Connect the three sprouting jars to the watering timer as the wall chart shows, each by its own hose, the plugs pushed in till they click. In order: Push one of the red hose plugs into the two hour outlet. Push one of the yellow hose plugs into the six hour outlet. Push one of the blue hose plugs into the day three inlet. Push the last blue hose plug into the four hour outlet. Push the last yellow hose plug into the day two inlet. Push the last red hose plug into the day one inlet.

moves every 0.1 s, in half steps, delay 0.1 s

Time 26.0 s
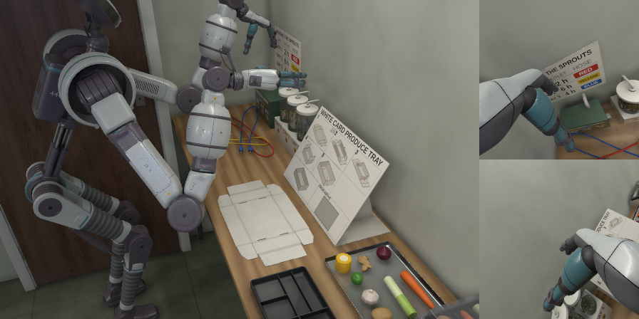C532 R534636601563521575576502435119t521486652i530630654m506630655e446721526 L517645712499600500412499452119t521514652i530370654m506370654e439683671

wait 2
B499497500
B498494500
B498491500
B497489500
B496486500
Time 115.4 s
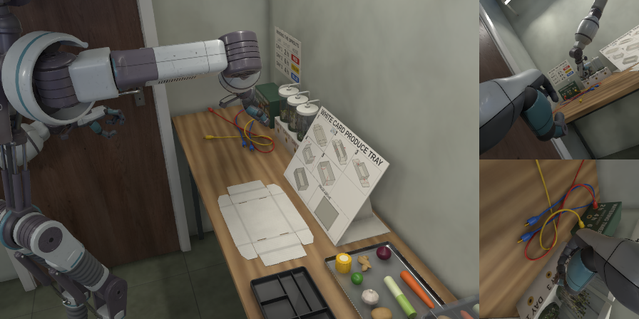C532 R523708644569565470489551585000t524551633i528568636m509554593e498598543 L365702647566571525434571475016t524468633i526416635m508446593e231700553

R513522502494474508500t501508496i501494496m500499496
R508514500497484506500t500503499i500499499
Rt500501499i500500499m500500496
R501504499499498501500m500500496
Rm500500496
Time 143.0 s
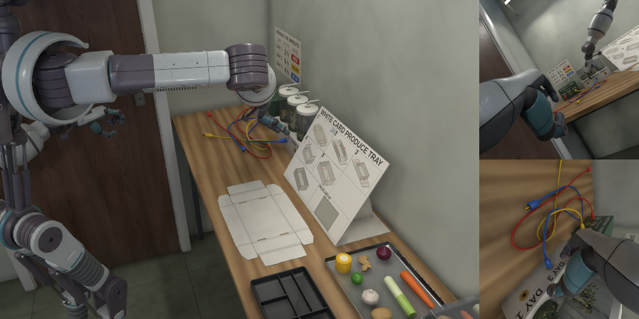C532 R533710638571570495468538587050t523510654i522606654m509555593e502600523 L365703647566571525434571474016t524468633i526416635m508446593e231700552

Rt498500500
hold
Rt499500500e500508494
Re499524484
R500500500e500538476
Re500544476
Re498544477
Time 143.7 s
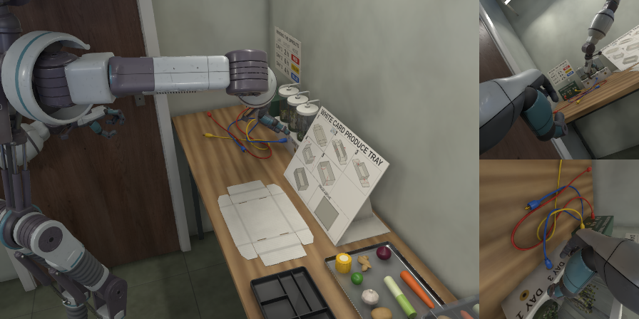C532 R533710638571570495469538587050t522510653i522606654m509555593e502606520 L365703647566571525434571474016t524468633i526416635m508446593e231700552

Re497542476
Re495542477
Re495544480
Re494542481
R501498501501500499500e492542483
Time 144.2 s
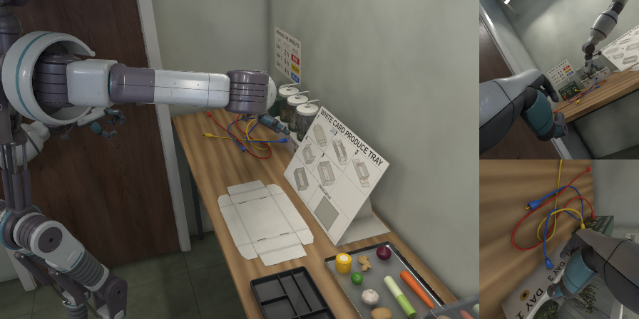C532 R533710638571570495468538587050t522510653i522606654m509555593e501617515 L365703647566571525434571474016t524468633i526416635m508446593e231701552

Re491542484
Re491542484
Re489544485
Re488544487
Re488544490
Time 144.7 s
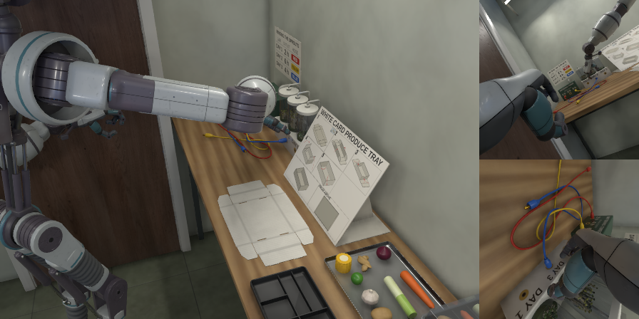C532 R533710638571570496468538587050t522510653i522606654m509555593e498628511 L365703647566571525434571474016t524468633i526416635m508446593e231700553

Re486546491
R500500500e485548489
Re483548491
Re482548492
Re479550495
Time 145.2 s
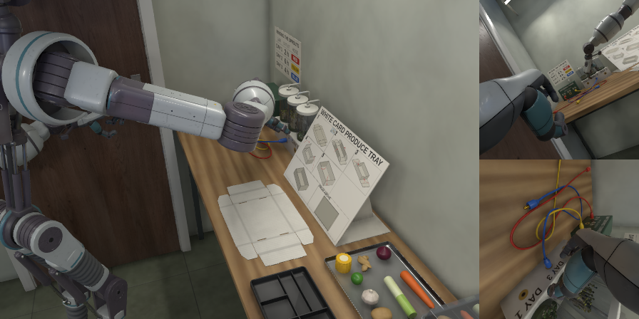C532 R533710638571570496468538587050t522510653i522606654m509554593e494640509 L365703647566571525434571474016t524468633i526416635m508446593e231700553

Re478552496
Re475554499
Re473556500
R501498501e470556503
R500500500e469558504
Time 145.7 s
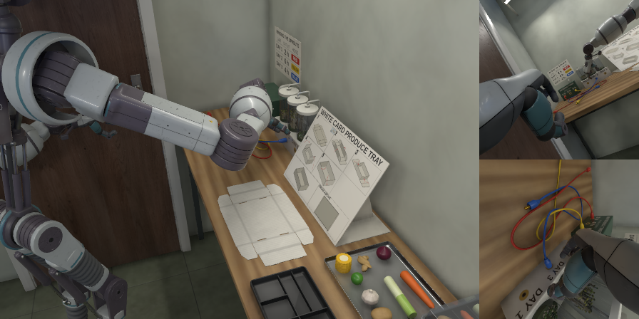C532 R533710638571570496468537587050t522510653i522606654m509554593e488654509 L365703647566571525434571474016t524468633i526416635m508446593e231700553

Re466560507
Re461560511
Re458560514
Re455560516
R500502500e454562521
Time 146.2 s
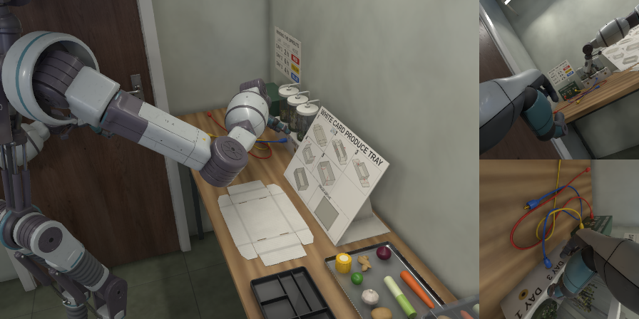C532 R533710638571570496468537587050t521510653i522606654m509554593e478669511 L365702647566571525434571474016t524468633i526416635m508446593e231700552

Re449560525
R501498501e448558529
Re443554533
R500500500e442554537
Re440550538
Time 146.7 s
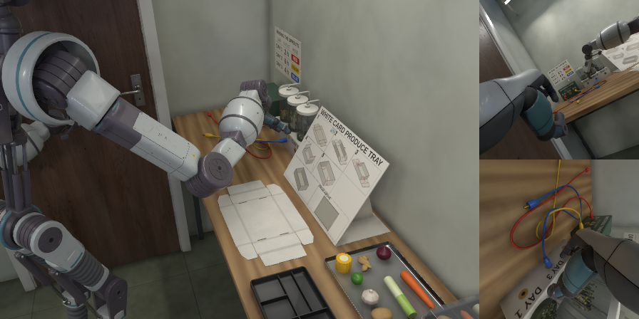C532 R533710638571571496467537587050t522510653i522606654m509554593e464683519 L365703647566571525434571474016t524468633i526416635m508446593e231700553

Re439548543
Re438544548
R500500500e441538548
Re460524531
hold
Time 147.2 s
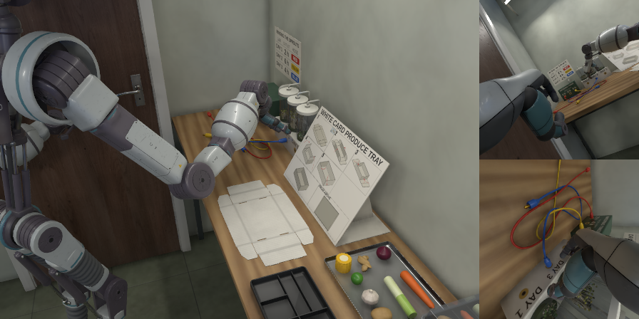C532 R533711638571571496467537587050t521510653i522606654m509554593e451693529 L365703647566571525434571474016t524468633i526416635m508446593e231701552

hold
hold
hold
R496496501501506499500
R489494502503510497500
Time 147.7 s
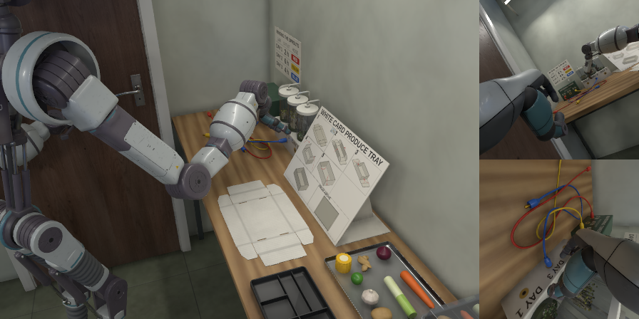C532 R533710638571570496468538587050t521510653i522606654m509554593e450693529 L365703647566571525434571474016t524468633i526416635m508446593e231700552

R479492503506520497500
R470488503507528496500
R457484507510540493500
R449482506512548492500
R443486509515552492500
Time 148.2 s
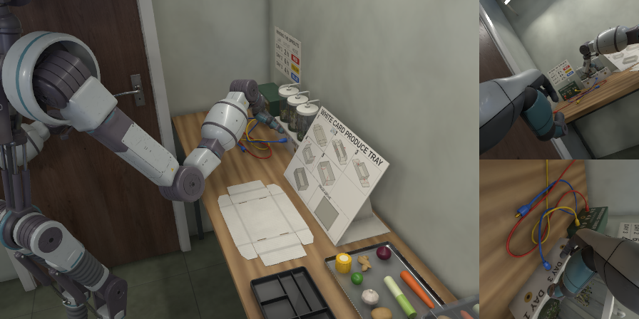C532 R526707638571568483492532594050t521510653i522606654m509554593e440699534 L365703647566571525434571474016t524468633i526416635m508446593e231700552

R443488506515554492500
R443494506513554491500e445516534
R443498509513556491500e475504520
R444504507513556491500e497498514
R446510506515554492500e505494514
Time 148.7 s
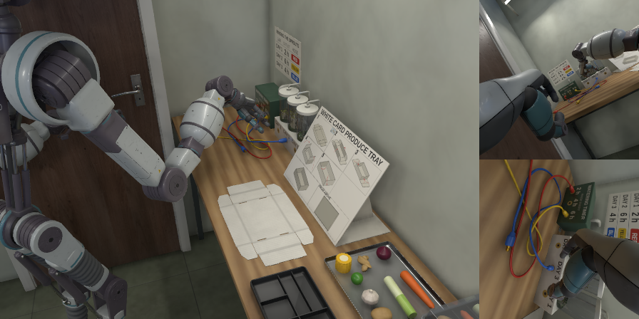C532 R511705639562568460539519590050t521510653i522606654m509554593e429702542 L365703647566571525434571474016t524468633i526416635m508446593e231700552

R446516506515554492500e506492519
R447516508516554491500e491492532
R447524508515554492500e465498545
R447532505513552494500e448504550
R455538504512548495500e450502546
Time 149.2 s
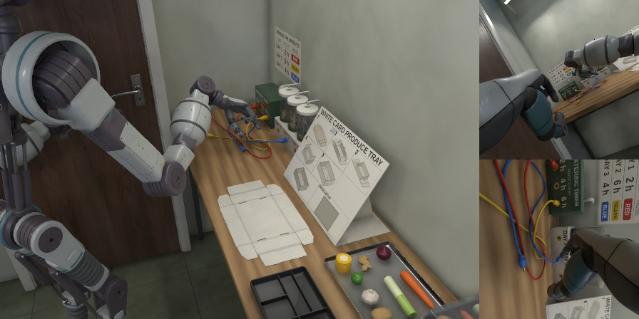C532 R497710639543570443577504564050t521510653i522606654m509554593e424701550 L365703647566571525434571474016t524468633i526416635m508446593e231700552

R462546503509540495500
R474544502507528496500
R482544501504518496500
R492532500501510499500
R496522501
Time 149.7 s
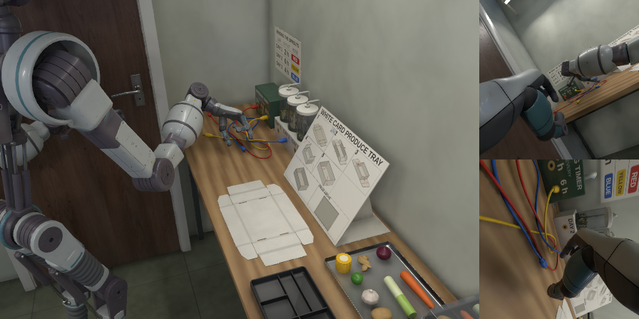C532 R489721639529573438592497540050t521510653i522606654m509554593e416702555 L365703647566571525434571474016t524468633i526416635m508446593e231700552

hold
hold
hold
R497506500
R494514503
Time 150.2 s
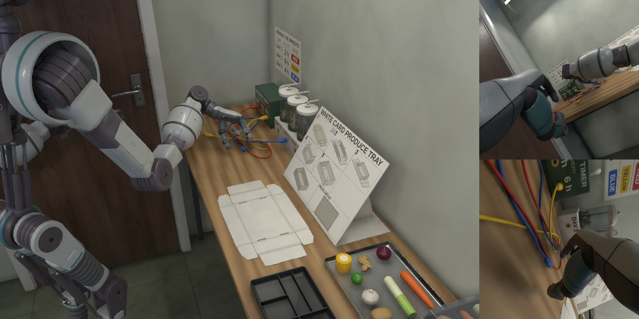C532 R488722639529573438592497539050t521510653i522606654m509554593e415702555 L365703647566571525434571474016t524468633i526416635m508446593e231700552

R491528502500498500500
R489534499
R476530492
R467516487
R463504483
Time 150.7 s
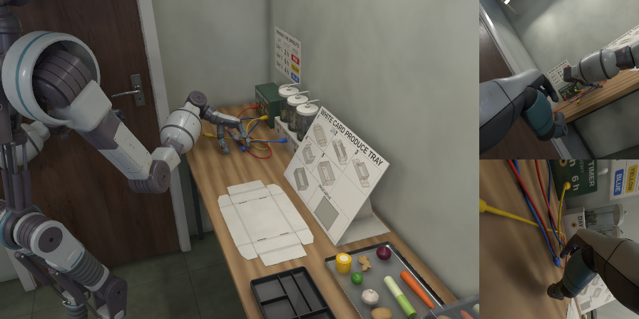C532 R485729638529573438592497540050t521510653i522606654m509554593e412704552 L365703647566571525434571474016t524468633i526416635m508446593e231700552

R470498484503502500500t500501500i500497500
R493488490t500503498i500494494
R517482498501506501500t500507492i501491488
R531480501501506501500t502510484i502491484
R527488503501506501500t503510482i503491487
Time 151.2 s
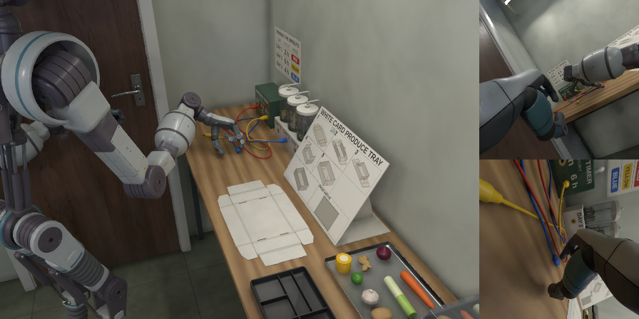C532 R482727636527574439593497538039t522516649i522597645m509554593e411704552 L365703647566571525434571475016t524468633i526416635m508446593e231700552

R517498501t502507487i502491492
R507502502t500507494i501491497
R503508500i500497499
R500512500t500505500i501497500
R500514500t500500502i500499500
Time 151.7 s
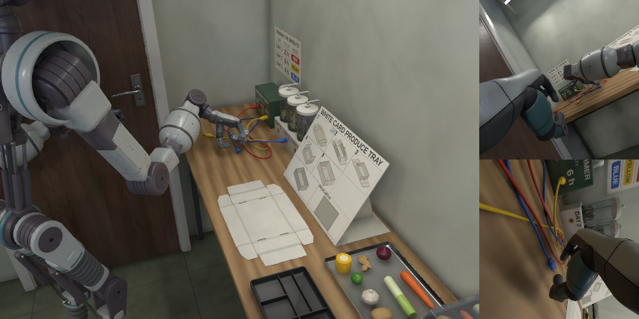C532 R485727636526574439593497536022t524528633i525586635m509554593e412704553 L365703647566571525434571474016t524468633i526416635m508446593e231700552

R500512500t501502499i501492498m500500498
R500508500t500500499i500499500m500499500
R500506500t500504499m500500501
Rt500506499i500497500m500500499
Rt501511497i502490496m500500496
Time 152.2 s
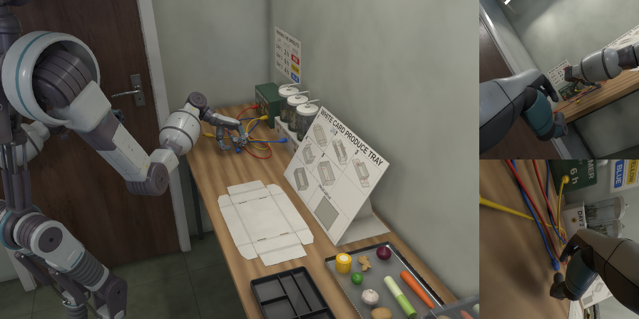C532 R485729636526574438593497536017t524531633i526583635m509554593e412704553 L365703647566571525434571474016t524468633i526416635m508446593e231700552

Rt500501500i500501500m500501500
Rm500500502
hold
hold
R506502500500508500500
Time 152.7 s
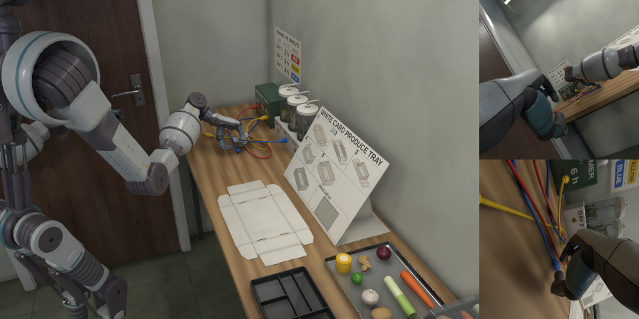C532 R485729636526574439593497536015t524534633i526583635m509554593e412704552 L365703647566571525434571474016t524468633i526416635m508446593e231700552

R510506499500514500500
R507512499
R499518499500504500500
R492518497500502500500
R489512497
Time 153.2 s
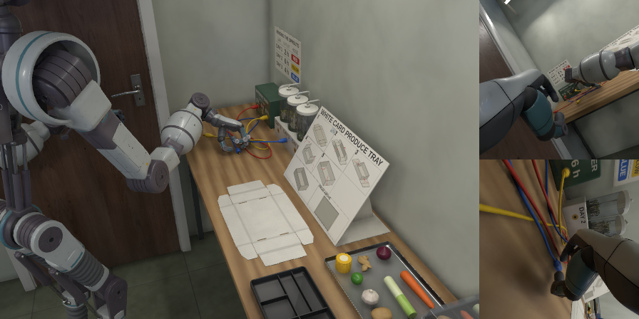C532 R486732636522574437595497530015t524533633i526583635m509554593e411703555 L365703647566571525434571474016t524468633i526416635m508446593e231700552

R492510497
R496510498
R500506500
hold
Rt501499501i500500501
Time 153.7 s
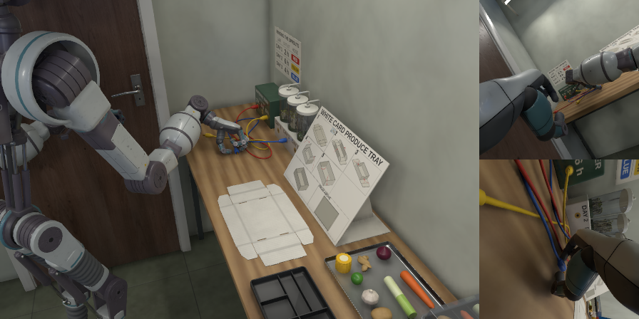C532 R485734635522575437596497529015t523533633i526583635m509554593e410704554 L365703647566571525434571474016t524468633i526416635m508446593e231700552

hold
Rt501501501i500499501
R500506500t501504501i501496501
Ri501495500
Rt501504500
Ri501495500
Ri500495500
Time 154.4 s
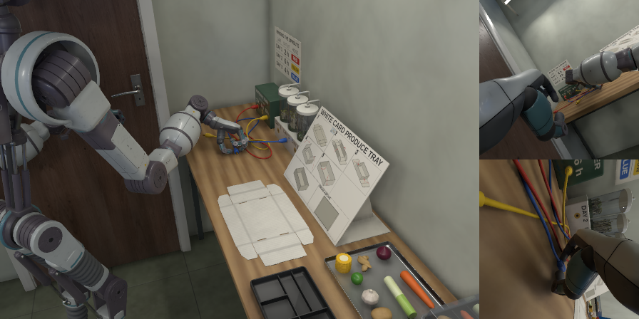C532 R485734636522575437596497529010t524537633i526580635m509554593e410704555 L365703647566571525434571474016t524468633i526416635m508446593e231700552

Rt500502500
Rt500502500i500495500
Rt500502500i501495500
Rt500503500
Rt501500500i500498500
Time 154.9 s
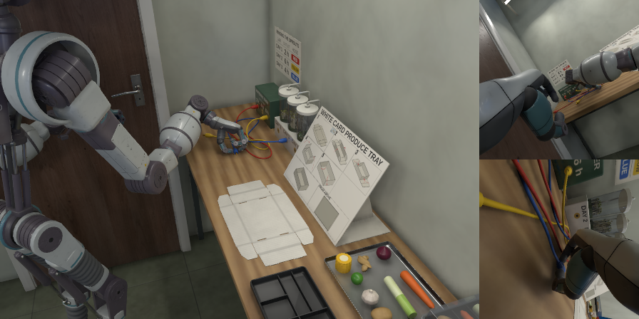C532 R485733636522575437596496529006t524539633i526577636m509554593e410704555 L365703647566571525434571474016t524468633i526416635m508446593e231700552

Rt501507497i501492496m500500498
Rt502515492i503483491m500499496
Rt503522488i505477487
Ri504479489m500500496
Rt504522488m500500496
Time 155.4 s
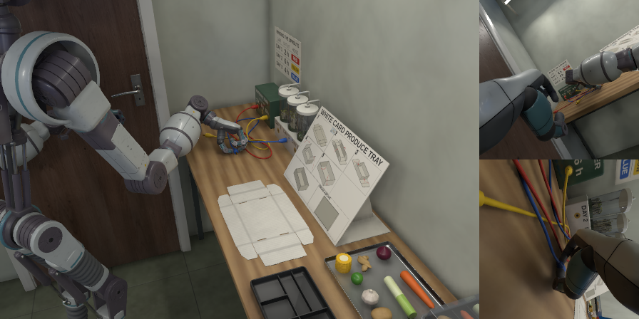C532 R485734636522575437596497529003t524541633i527575634m509553589e410704555 L365703647566571525434571474016t524468633i526416635m508446593e231700552

Ri505478488m500500496
Rt504522488i503478488m500500496
Rm500500496
hold
Rm500500496
